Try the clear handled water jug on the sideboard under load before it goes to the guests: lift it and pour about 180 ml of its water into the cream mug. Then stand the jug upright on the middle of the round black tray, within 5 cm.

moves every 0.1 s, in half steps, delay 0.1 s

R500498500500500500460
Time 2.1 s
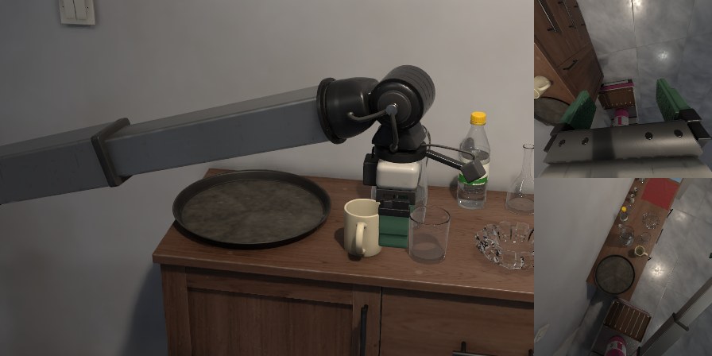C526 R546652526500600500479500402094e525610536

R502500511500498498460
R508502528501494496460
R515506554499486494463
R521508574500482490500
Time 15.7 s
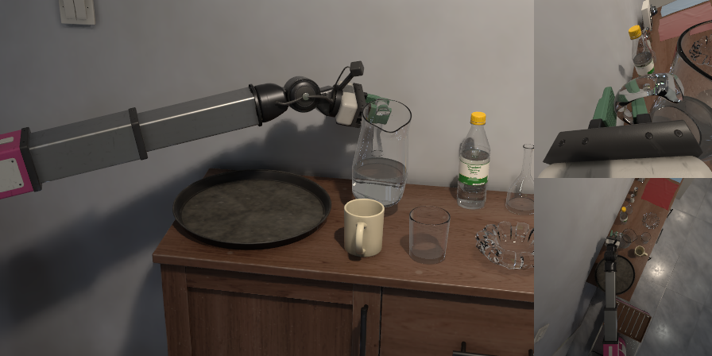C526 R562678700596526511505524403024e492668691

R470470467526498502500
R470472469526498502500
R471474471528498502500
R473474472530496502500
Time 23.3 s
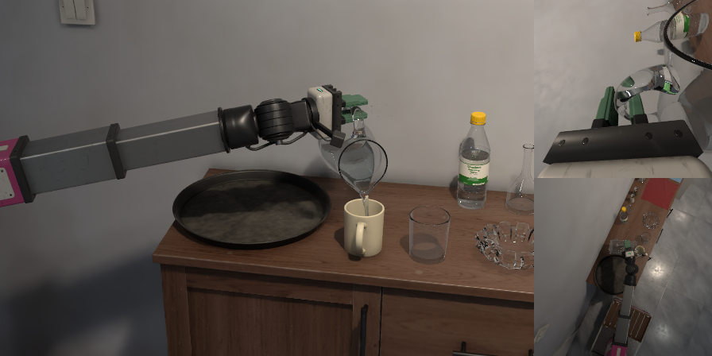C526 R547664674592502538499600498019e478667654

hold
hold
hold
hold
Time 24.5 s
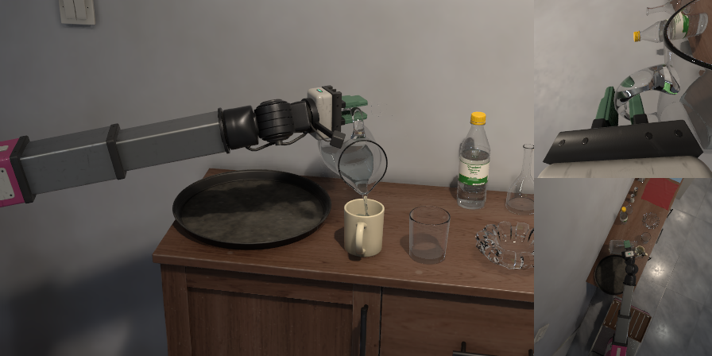C526 R547665674592502538499600497019e478667654

R498504518486500497500
R495506523482500496500
R491506525480500498500
R482500525478500497500
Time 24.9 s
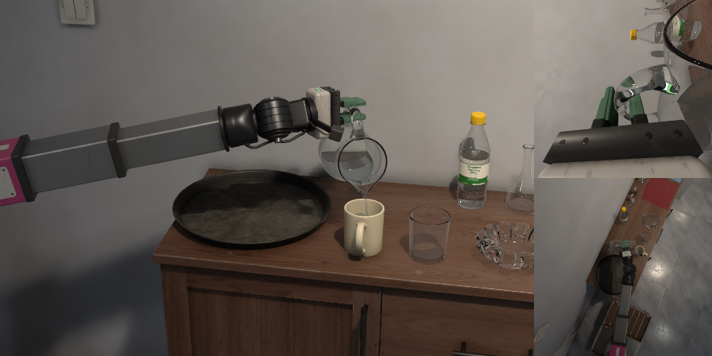C526 R547667679592506538501599483019e477668658

R474494525474500496500
R463488527470500496500
R453486529468498495500
R444488531466498495500
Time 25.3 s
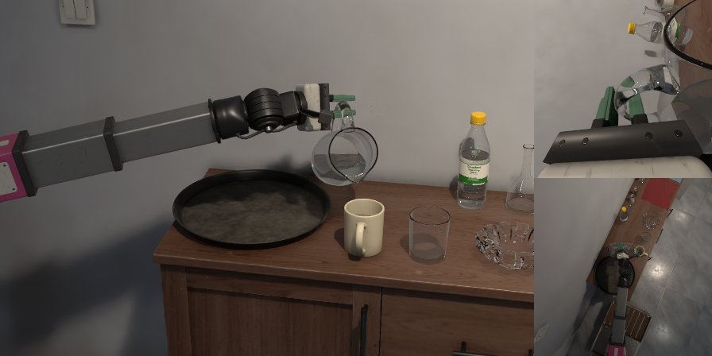C526 R541667684593511536503593463019e473666664

R440492532464500494500
R437496533462500494500
R433498537462498494500
R431502536462498494500
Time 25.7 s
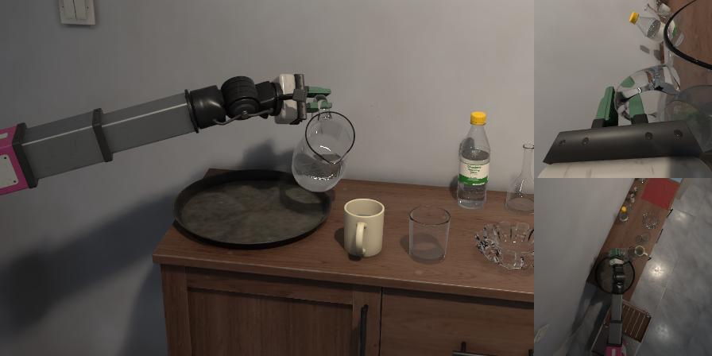C526 R529667691593517532506579440019e461663671

R426508539462498494500
R424514541462498494500
R422518540462498494500
R422522540460500493500
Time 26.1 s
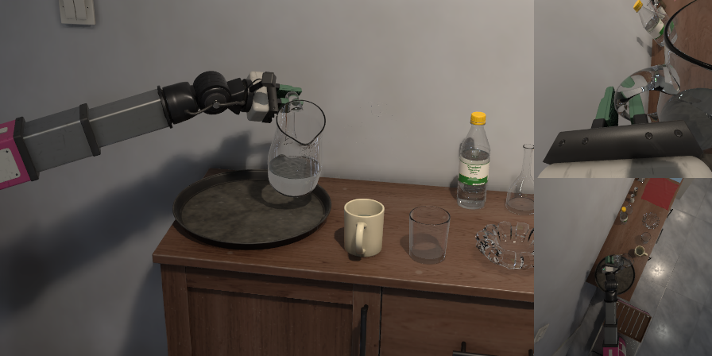C526 R513670699593522528510561421019e446664679

R422526540458500495500
R424530537458498495500
R429532534460498495500
R441536528460498493500
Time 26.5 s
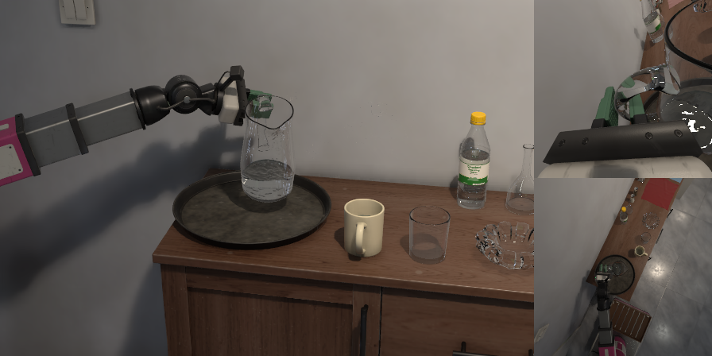C526 R498677707594525522512538408019e430668688

R455538521464500494500
R471542512470498496500
R482542506478498497500
R491538502484500499500
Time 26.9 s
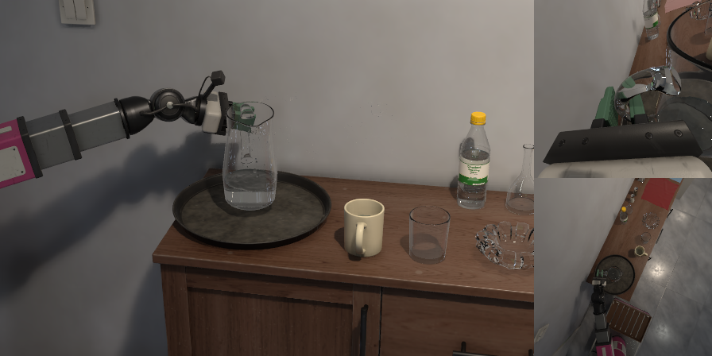C526 R489686711595526518513519403020e420676694

R496534499
R498524498
R498518498
R500512498
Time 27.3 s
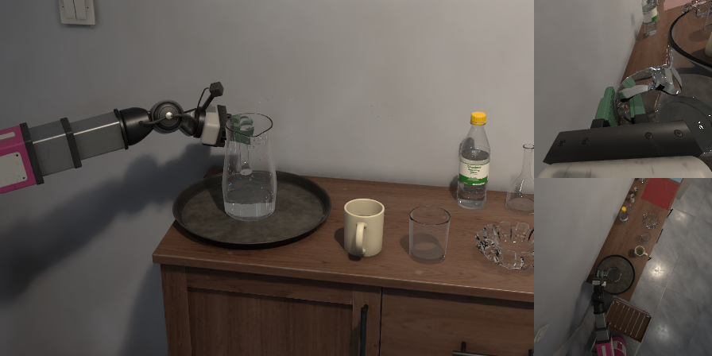C526 R489693711595526517513515402020e419682695

R500508498
hold
hold
hold
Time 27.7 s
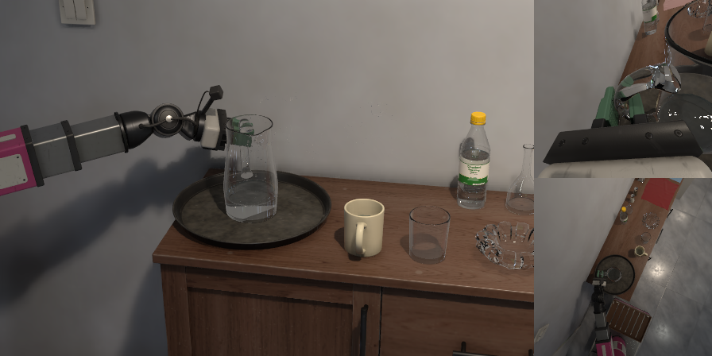C526 R489695712595525516513514402018e419684695

hold
hold
R501500496498500502532
hold
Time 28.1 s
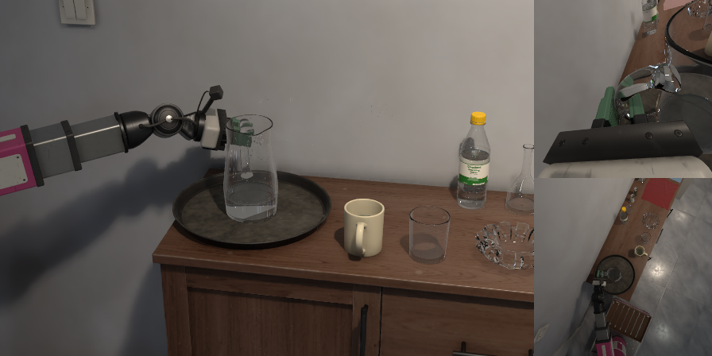C526 R489695712595525516513514402018e419684695

R501500496
hold
R496498499
R488494497
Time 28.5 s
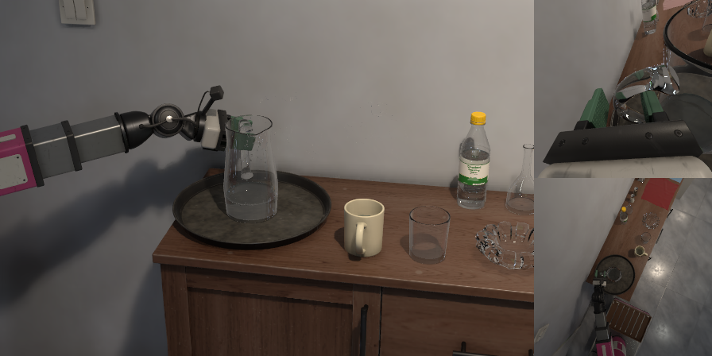C526 R489695711595526516513513402050e419684695

R475492494
R463488492
R451482489
R443474490
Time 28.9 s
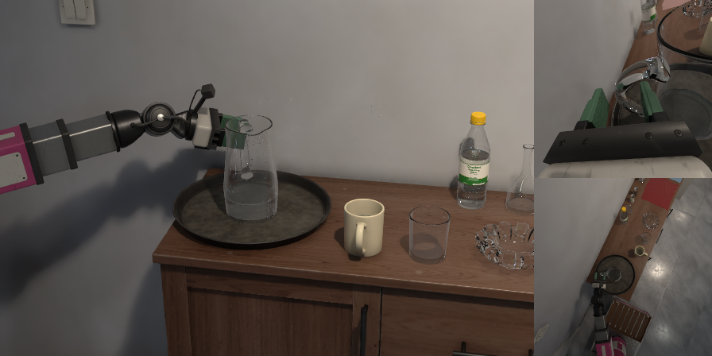C526 R483693710595526516513513402050e415683694

R437464488
R435452488
R441450489500500500540
R453456492500500500540
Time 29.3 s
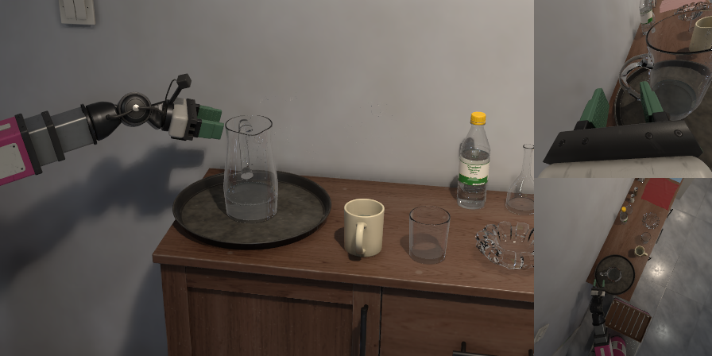C526 R470686708595526516513512402050e403678692

R470472496500500500540
R488486497500500500524
R498496498
hold
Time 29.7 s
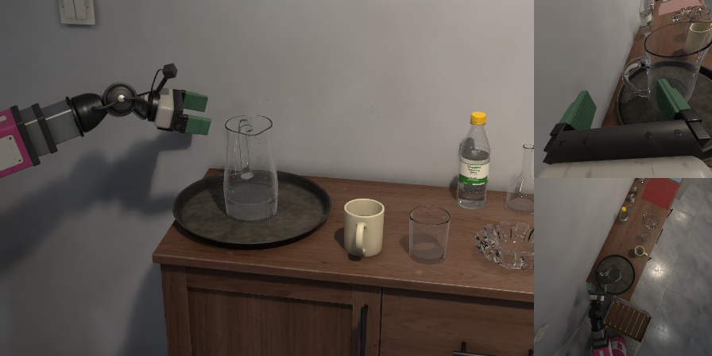C526 R465681707595526516513512402094e396673691

hold
hold
hold
hold
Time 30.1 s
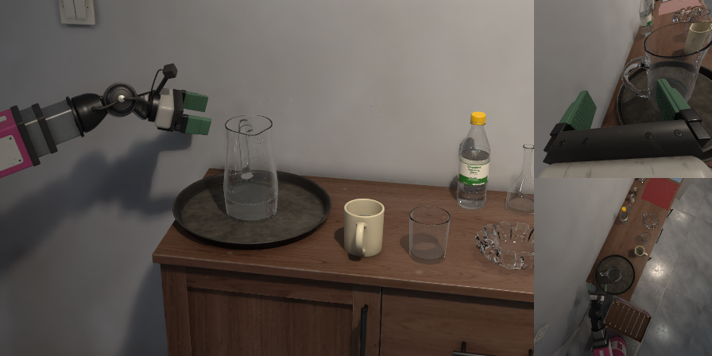C526 R465681707595526516513512402094e396673691

hold
hold
hold
hold
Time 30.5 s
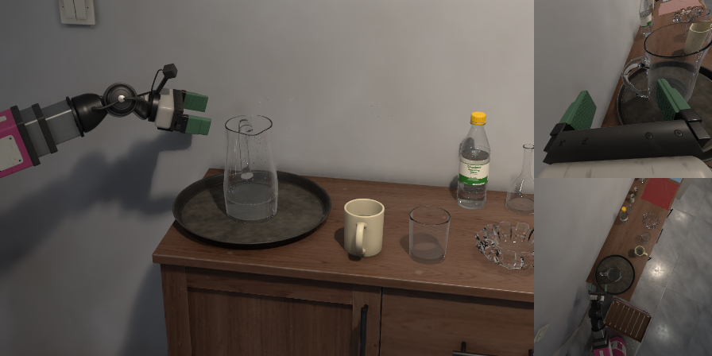C526 R465681707595526516513512402094e396673691

hold
hold
hold
hold
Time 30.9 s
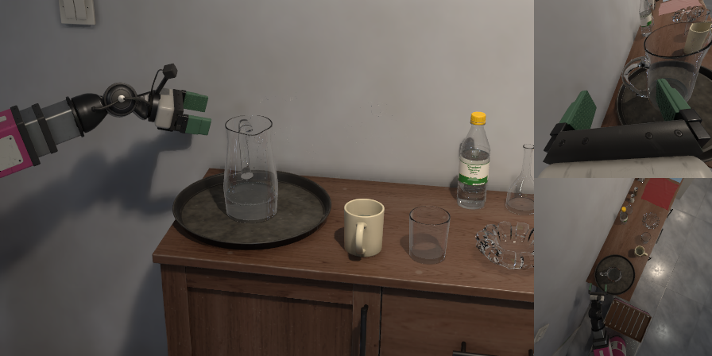C526 R465681707595526516513512402094e396673691

hold
hold
hold
hold
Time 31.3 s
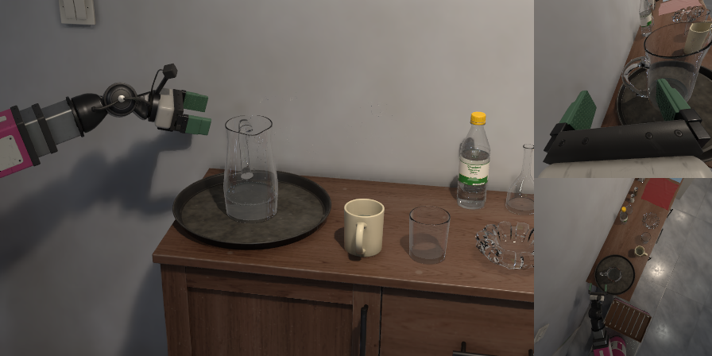C526 R465681707595526516513512402094e396673691

hold
hold
hold
hold
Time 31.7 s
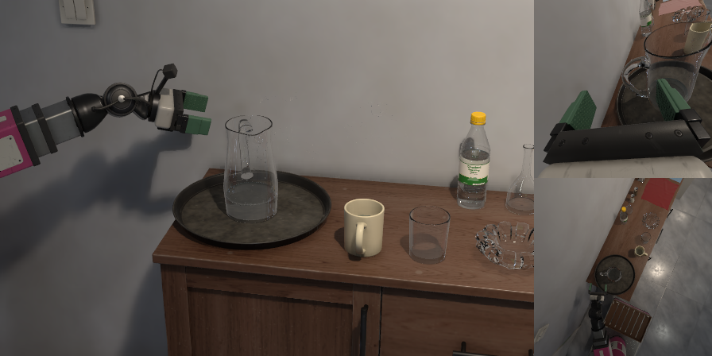C526 R465681707595526516513512402094e396673691

done
